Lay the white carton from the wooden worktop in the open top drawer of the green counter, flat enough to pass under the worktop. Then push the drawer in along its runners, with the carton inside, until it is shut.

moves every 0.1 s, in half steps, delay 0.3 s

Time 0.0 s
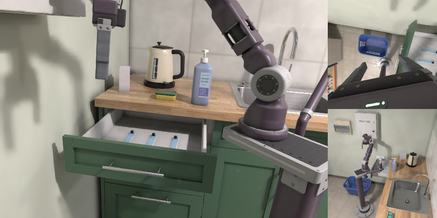C519 R466528390495599491476507597110e522465430

hold
R499502516504506502500
R497506544512514507500
R495512574521524511500
R496514596527532514500
R495516610529536516500
R495516616531536518500
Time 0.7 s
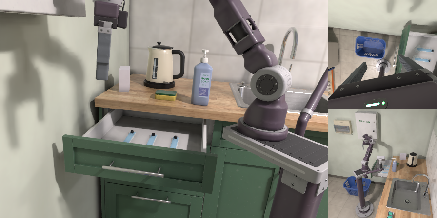C519 R466529398490599500485498599110e526463431

R495516618531538518500
R495516618531538520500
R495516618529536520500
R495516616529534522500e505500508
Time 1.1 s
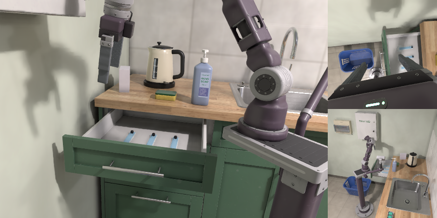C519 R465533422481595525513477596110e534458431

R493516614527534522500
R493518614525534522500
R493518614525532524500
R491520614524530526500
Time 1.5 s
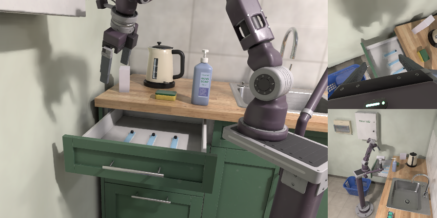C519 R464536447478585549542463583110e535458432

R491520612522528525500
R491520610522528525500e473536540
R489520610522528525500
R489522612520526527500
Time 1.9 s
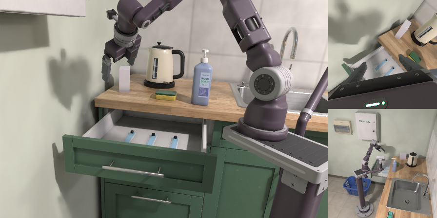C519 R462541471478571566565460564110e532462437

R487522609518524529500
R487522609518524529500
R487522609518524529500e475564551
R487524607518522529500e477570551
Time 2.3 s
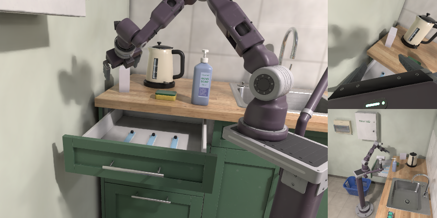C519 R460545494481557580583467544110e526472446

R487526607518520529500e479574547
R485526607518518531500e479578543
R486524599516516529500e482578537
R487522587514514525500
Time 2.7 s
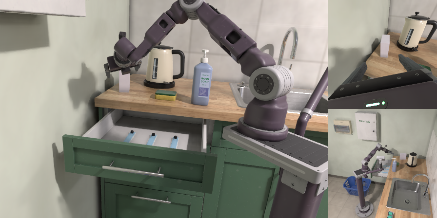C519 R458550517485543589595480525110e521486456

R490518567511510521500
R493512548509506517500
R496506528505504510500
R497504512
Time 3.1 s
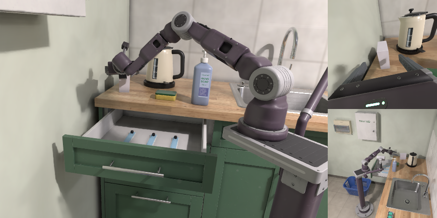C519 R456555536489532594599496513110e517501462

hold
hold
R500502504500500500488
R498508524
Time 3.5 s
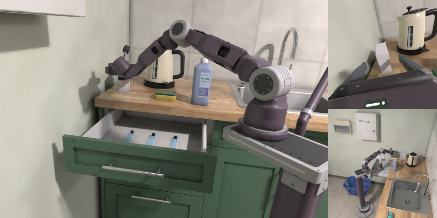C519 R455556540489529595599500511110e516505463

R497514546500502500472
R494518562
R494520566502500500487
R496518556502500500500
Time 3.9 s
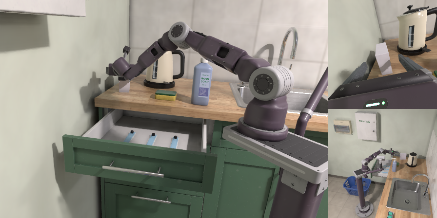C519 R455557545490530595599500511087e516509464

R495512540
R497504520500500500500
hold
hold
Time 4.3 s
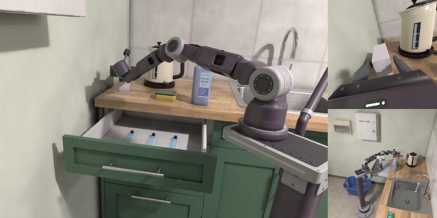C519 R454561556491529595600500510074e513520465

R500500502500500500469
hold
hold
hold
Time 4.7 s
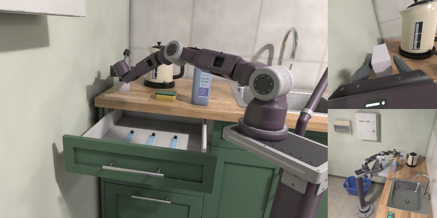C519 R454561557491529595600500510074e513521465

hold
hold
hold
hold
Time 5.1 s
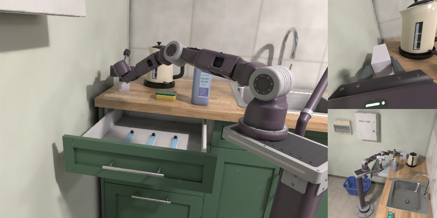C519 R454561557491529595600500510049e513521465

R502476496500500500493
R505450490500500500504e516452507
R508430474492498503500
R509428458483496509500
R508450442473492512500
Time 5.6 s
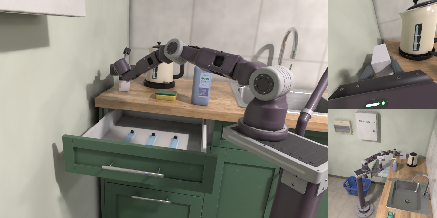C519 R455556556491530595600500510049e514517465

R506478430465490514500
R505498424463490516500
R505504422461490518500e552440501
R505504420461490516500e552448501
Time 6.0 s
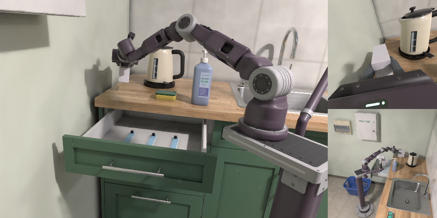C519 R456546545482545588598510515049e524495465

R503504420461490516500
R503504422461490516500
R503504422461490518500
R503508420461490518500
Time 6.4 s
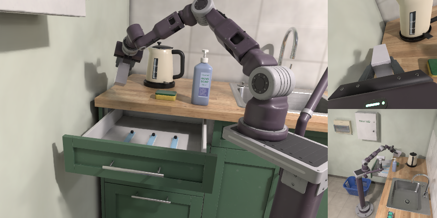C519 R457547528469564571595527517049e535483465

R503514420461490516500
R503518420461488516500e545492513
R505524418461488516500
R505534418461490518500
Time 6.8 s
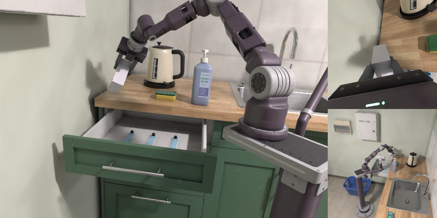C519 R458549512456575549589543514049e545477465

R505542418461490518500
R505548416461488518500
R505556416461488516500e536546540
R505566418461488516500e535568552
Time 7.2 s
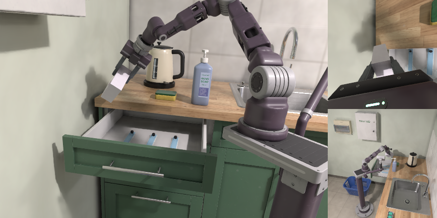C519 R459555495444579524582557507049e554478469

R505572420463488516500
R507570426467490514500
R506562438471492512500
R505548454477494511500
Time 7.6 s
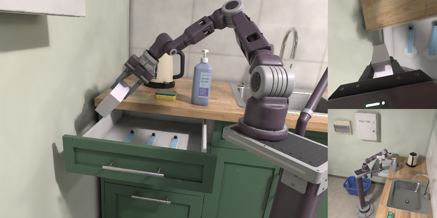C519 R459569478434575498575566497049e561491479

R504532470486496507500
R501516484492498503500
hold
hold
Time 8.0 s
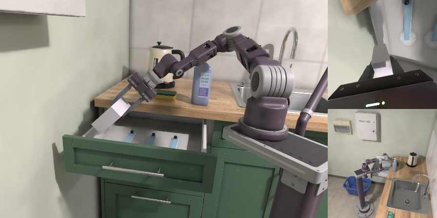C519 R460579468429568484570571489049e566509486

R500500500
R500502498
R502516496
R502532492
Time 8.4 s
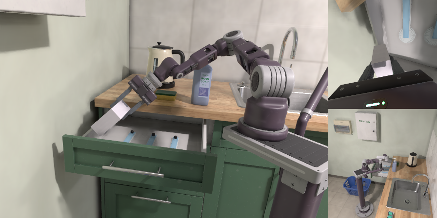C519 R460580467428568482570571488049e566510486

R501548488500500500500
R503556486
R503558488
R502554492
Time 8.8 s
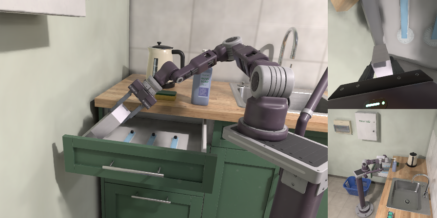C519 R461586466429568482570571489049e567519488

R502548496
R502538498
R500528500
R500520500500500500540
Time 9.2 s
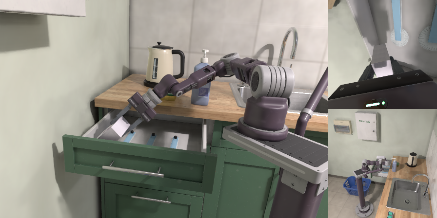C519 R461598464429568482570571489049e567533488

R500510500500500500540
R500502500500500500540
R500498500500500500540
R500498500500500500540
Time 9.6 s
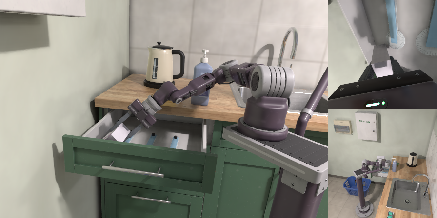C519 R461602464429568482570571489049e567537488

hold
R500500500
hold
hold
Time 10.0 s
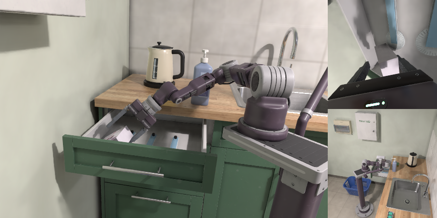C519 R461602464429568482570571489089e567537488

hold
R502500498502500500500
R506504494506494498500
R515510489510488497500
R523514485514484497500
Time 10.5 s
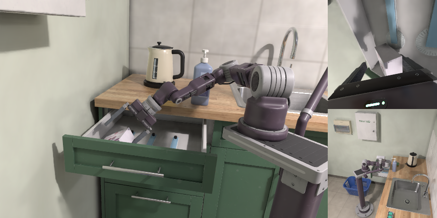C519 R461602464429568483570571489110e568538488

R531514482516482497500
R537512480516482495500
R543510483512484495500
R541506487508490497500
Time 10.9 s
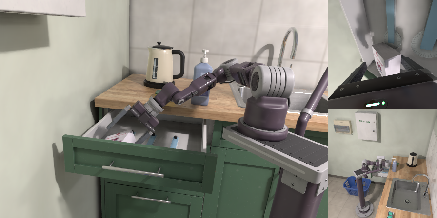C519 R466605461432571482572570503110e568536488

R535504490504494496500
R520502493
R508500499500498498500
hold
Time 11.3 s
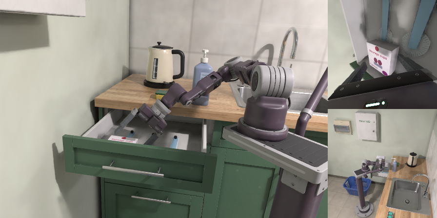C519 R474606458435574482573567514110e573533488

hold
R502476496504502496500
R504448492508502493489
R505426478513504487500
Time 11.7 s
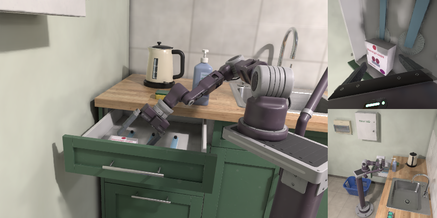C519 R475606457436575482573567515110e573532488

R504418464517506481469
R500426442522506475500
R493442421524506473460
R488464405523508477476
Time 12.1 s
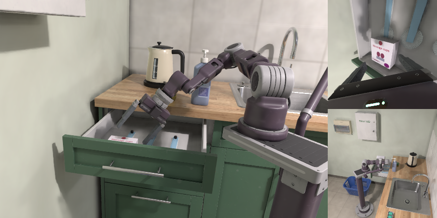C519 R476592453443581491579558518097e566515487

R484484399521508481473
R480500397521506487500
R478514396522506493477
R480534407526506498500
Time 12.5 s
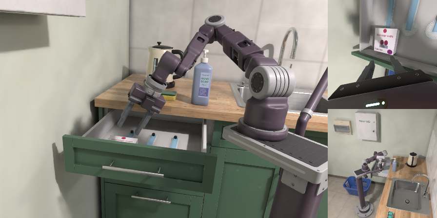C519 R474584435457590508589541521033e538496474

R481556419530506502489
R486576441530506506500
R490590461530506506500e406602394
R497590486526506506500e439602422
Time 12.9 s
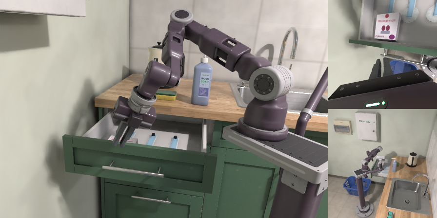C519 R469590415460587528591534524000e507500451

R500582498520504503500e463590446
R502564504514502503500
R502544504508500501500
R502524504
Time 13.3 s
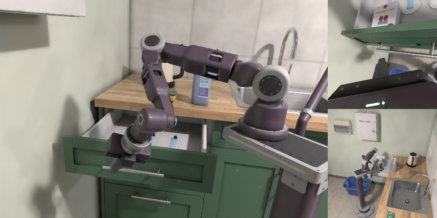C519 R468609411458579546591533527000e492521433

R500508502500500500500
R500502500
hold
R502500502
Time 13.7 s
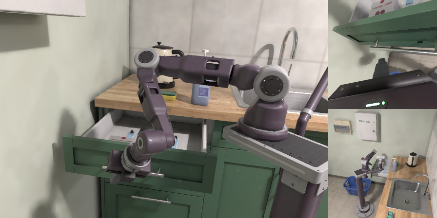C519 R468615412458576549591532528000e491526430

R503500514
R504500528
R506500536
R507500541
R509502547500502500500
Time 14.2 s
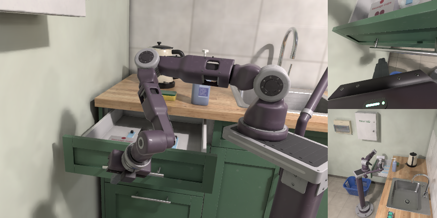C519 R468615414458577549591532527000e492526433

R512502559502506500500
R515502573502508500500
R517502581502508500500e534496562
R522502598504508500500e544496571
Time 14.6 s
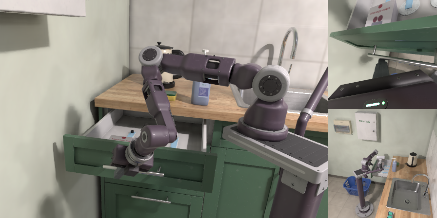C519 R470615422458577549591533527000e495525441

R525502606504510500500
R525502610504512500500
R525502610504512500500
R525500610506510500500
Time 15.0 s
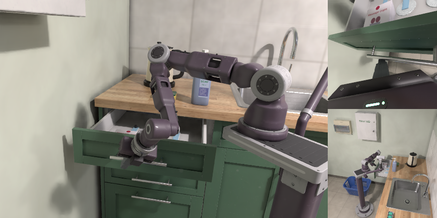C519 R473616440460576551592533523000e504523455

R527500612506510500500
R527500612504512500500
R525500608504512502500
R524500604504510502500
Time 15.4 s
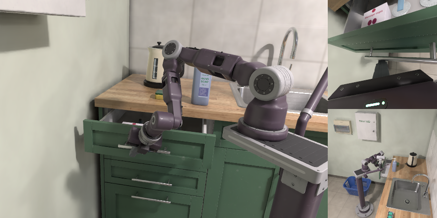C519 R478616462463575555593533518000e516520467

R524500600504510502500e556494536
R522498590504510500500e550496529
R519498579504508500500e541496521
R516498567504506500500
